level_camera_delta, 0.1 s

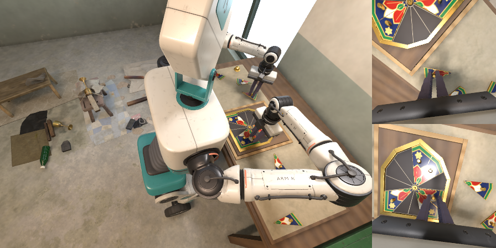R 356 738 380, 0 100 0, 33 0 -94, 21. L 407 744 669, 0 100 -1, -92 0 38, 11. Base. Camera 795, 2 85 52, 100 -3 0

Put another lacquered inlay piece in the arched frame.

R505483480500501500500 L496478491500485500489 B500500500
